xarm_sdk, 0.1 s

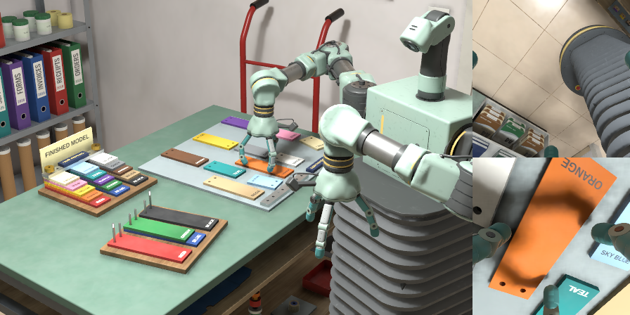R 161 -511 878, 5 2 -100, 92 38 5, 85, tips 0 -51 147, 44 26 147, -44 25 147. L 427 149 1050, 0 0 -100, 0 -100 0, 142, tips 0 82 147, 71 -41 147, -71 -41 147. Base. Camera 1285 1147 1840, -48 -77 -43, -85 53 -1
right.set_servo_cartesian([161.0, -511.0, 878.4, 177.1, 0.0, 112.6])
right.set_gripper_position(511)
right.move_thumb(0.0, -51.0, 146.6)
right.move_index(43.8, 25.5, 146.7)
right.move_middle(-43.8, 25.1, 146.9)
left.set_servo_cartesian([427.0, 149.1, 1050.2, -179.9, 0.1, 0.0])
left.set_gripper_position(850)
left.move_thumb(0.0, 82.0, 146.6)
left.move_index(71.1, -41.0, 146.5)
left.move_middle(-71.1, -41.0, 146.5)
base.move(0.0, 0.0, 0.0)

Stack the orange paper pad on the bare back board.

right.set_servo_cartesian([161.5, -511.4, 865.0, 177.0, 0.1, 112.6])
right.set_gripper_position(514)
right.move_thumb(0.0, -50.7, 146.6)
right.move_index(43.6, 24.9, 146.7)
right.move_middle(-43.6, 25.6, 146.9)
left.set_servo_cartesian([426.9, 149.2, 1050.2, -180.0, 0.0, 0.0])
